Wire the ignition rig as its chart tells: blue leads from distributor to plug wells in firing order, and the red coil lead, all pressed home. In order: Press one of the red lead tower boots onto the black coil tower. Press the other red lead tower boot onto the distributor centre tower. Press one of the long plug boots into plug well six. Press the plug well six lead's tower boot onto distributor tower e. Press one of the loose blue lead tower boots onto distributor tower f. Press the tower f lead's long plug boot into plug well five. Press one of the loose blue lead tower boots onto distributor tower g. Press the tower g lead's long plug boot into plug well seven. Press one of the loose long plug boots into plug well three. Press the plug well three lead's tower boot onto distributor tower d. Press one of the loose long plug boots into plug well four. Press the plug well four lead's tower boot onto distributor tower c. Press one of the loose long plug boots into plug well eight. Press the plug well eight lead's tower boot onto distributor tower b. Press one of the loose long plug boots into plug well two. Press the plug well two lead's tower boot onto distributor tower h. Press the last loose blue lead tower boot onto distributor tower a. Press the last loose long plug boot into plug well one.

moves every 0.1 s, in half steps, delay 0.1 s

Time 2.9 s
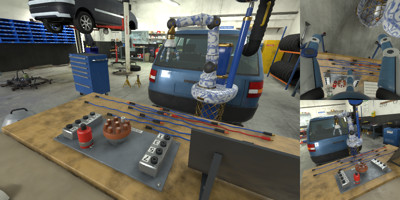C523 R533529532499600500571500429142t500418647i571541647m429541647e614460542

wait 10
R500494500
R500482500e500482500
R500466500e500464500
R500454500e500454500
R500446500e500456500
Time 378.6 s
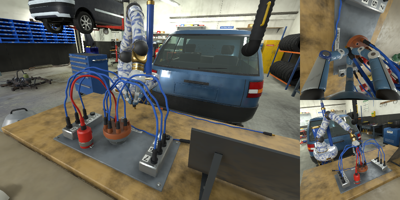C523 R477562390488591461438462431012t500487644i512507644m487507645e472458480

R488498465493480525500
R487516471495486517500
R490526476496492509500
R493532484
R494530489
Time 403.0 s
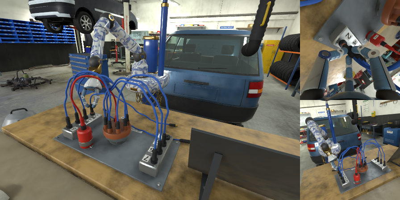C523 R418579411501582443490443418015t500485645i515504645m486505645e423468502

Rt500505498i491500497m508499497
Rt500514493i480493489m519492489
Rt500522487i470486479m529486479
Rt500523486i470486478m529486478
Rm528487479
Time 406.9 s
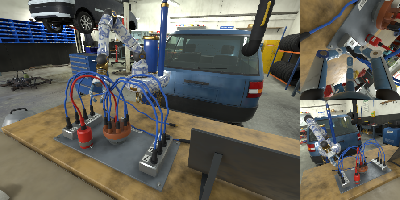C523 R429575423505582443474446420026t500480646i518510646m482510646e429459508

R617504480527532460500
R622506475529534461500t500499500
R624508476531534463500
R624508476533534463500
R622506475535534466500
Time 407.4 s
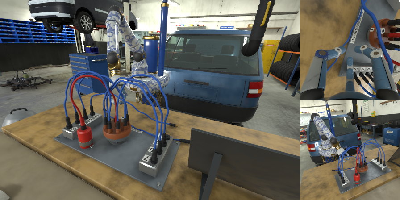C523 R461578418521590462437483425028t500478646i519511646m481511646e443460493

R622508475536536468500
R622508475538536470500
R622508475539536473500
R620508475539534475500
R620510475541534475500
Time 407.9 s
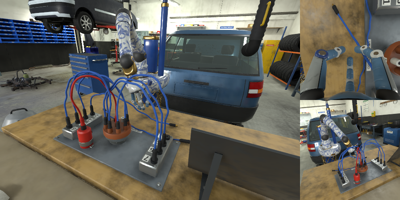C523 R494580411538591484416526452028t500478646i519511646m481511646e459468478

R614514478540534479500
R601520480536530482500
R582526482529524487500
R561532487522518490500
R540536493514512492500
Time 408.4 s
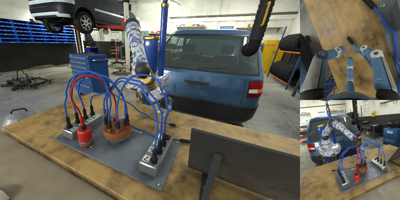C523 R522585406551586502415550488028t500478646i519511646m481511646e471483466

R521534496507506495500
R507526497
R500518498
hold
hold
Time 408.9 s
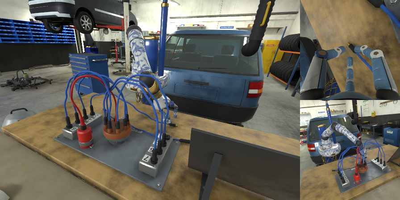C523 R526592405553584504416553494028t500478646i519511646m481511646e472488463

hold
R500502502
R502504502500502502500
R502506502
R504508503499502504500
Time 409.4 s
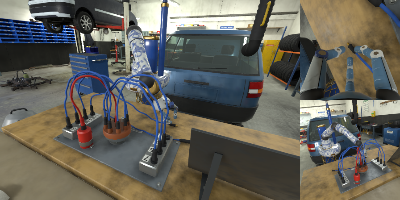C523 R526593405553585503415553494028t500478646i519511646m481511646e472488463

R504512503499502504500
R504510503499502504500
R504510503499504504500
R504510503499504504500
R504510503501502504500
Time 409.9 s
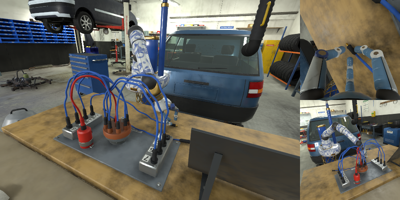C523 R527596405550587501413550496028t500478646i519511646m481511646e475488463

R504510503501502504500
R504510501499502504500
R502510500
R502510500
R500510500
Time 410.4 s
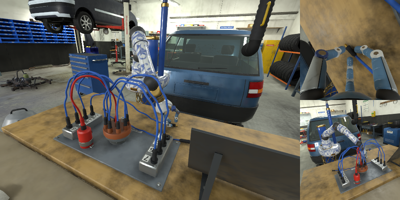C523 R528599406548588501412548497028t500478646i519511646m481511646e477489462

R500512500
R500512500
R502512500
R502510500
R500500500
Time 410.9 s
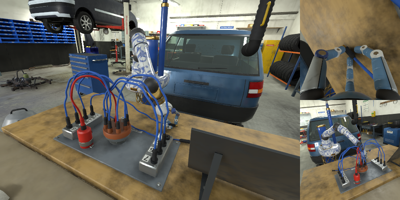C523 R528602406548588501412548497027t500478646i518510646m481510646e477491461

Ri501502501m500501501
hold
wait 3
R500508500i500501501m500500501
R500514498t500506500i495498500m505497500
R502514498t500511500i491496500m509496500
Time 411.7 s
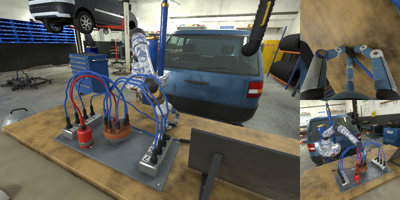C523 R527602405548588501412548497023t500479646i517508646m482507646e477492461

R504512501t500501500i499502500m502502500
Rt500502497i498500498m505500497
Rt500502497i497499497
Ri497500499m503500499
Ri498501499m503500499
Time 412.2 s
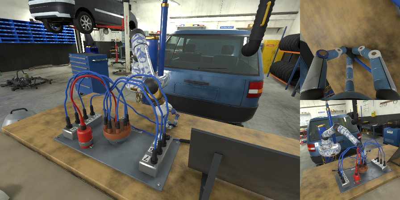C523 R528603405548588501412548497018t500481645i514507644m485506645e477492461

hold
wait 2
R500492502
R500474502
R500462500i497499499m504498498
R500462500t500503499i495498498m506498497
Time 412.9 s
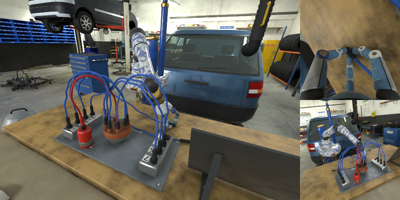C523 R528599406548588501412548497017t500483645i514508644m485507645e477489462

R500476500t500503499i494497498m507497497
R500490500t500504499i493497497m508497497
Rt500504498i492496496m509496496
Rt500505498i490496496m510496496
Rt500505498i489496495m511496495
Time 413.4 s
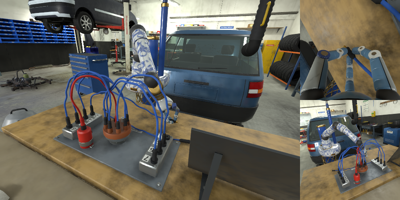C523 R528595405548588501412548497014t500485644i514506644m487506644e477487463

Rt500506497i488496494m512495494
R498494500498498502500i487495493m513495493
R492488499495498503500t500506497i486495492m514494492
R478478496490494508500t500506497
R463472493485490514500
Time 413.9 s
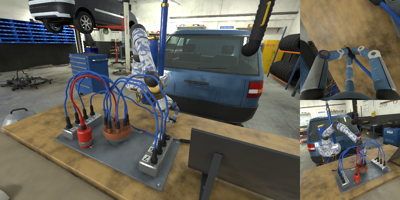C523 R527593405546589499411546495012t500486644i513506644m487506644e477484465

R447462490478484520500m515495492
R433456488473478526500
R426450485470474531500
R418450483469474535500i486496493
R414452482469472539500
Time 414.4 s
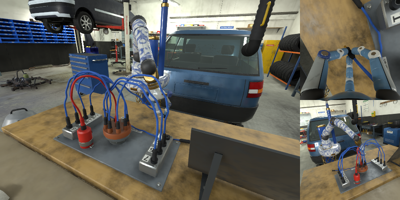C523 R510582401527595485407521470012t500486644i513506644m487506644e478470474

R414452482470472541500
R414452482472472542500
R414452482474472542500
R412452480478474545500
R414452480479474547500i485496493
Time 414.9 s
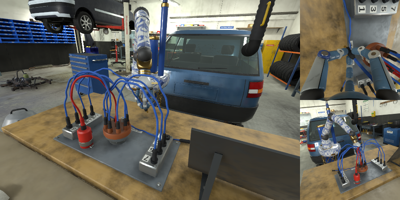C523 R486570397498593464418478447012t500486643i513506644m487506644e482460484

R416456481479476547500
R420462482482478545500
R430476481487482540500m516496492
R443492480490486533500i485496492
R457512480494492523500t500505498
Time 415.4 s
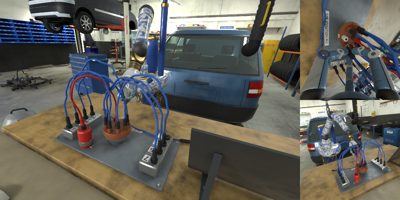C523 R465560392474581448446443438012t500486643i512506644m487506644e490459488

R469526482496496513500
R482532485497498508500
R490532488
R496524491
R497516495
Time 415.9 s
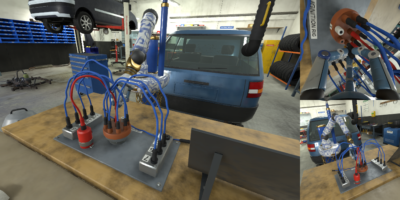C523 R459567387468578445453437438012t500486644i512506644m487506644e494466482

R498508498i484497492
Rm516496492
hold
hold
R498502498504500499500
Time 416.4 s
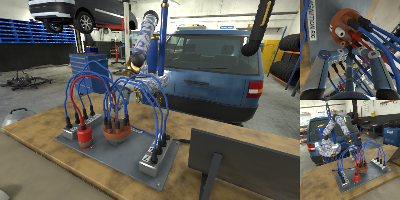C523 R459568387468577445453437438012t500487644i512507644m487506645e495466481

R499506496509500496500
R499510496509500496500m517496491
R498508498509500496500i484496491
Rt500504498
Rm517497491
